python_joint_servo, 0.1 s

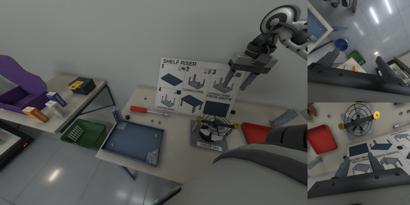R joints 115 103 -95 113 -86 110 -126, 278 -480 246, 0 2 -100, 67 74 1, 55. L joints 108 73 -82 109 103 -111 39, 369 349 310, 0 0 -100, 0 100 0, 110. Torso joints 483. Base. Head -26 46. Camera 113 -35 497, 63 -30 -72, -44 -90 0
right.servo_j([2.005, 1.793, -1.657, 1.978, -1.506, 1.914, -2.203])
right.gripper.move(0.055)
left.servo_j([1.877, 1.278, -1.438, 1.907, 1.804, -1.941, 0.679])
left.gripper.move(0.110)
torso.move(0.483)
base.move(0.000, 0.000, 0.000)
head.move(-0.450, 0.798)

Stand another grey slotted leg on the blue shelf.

right.servo_j([1.980, 1.814, -1.624, 1.868, -1.555, 1.928, -2.183])
head.move(-0.452, 0.796)
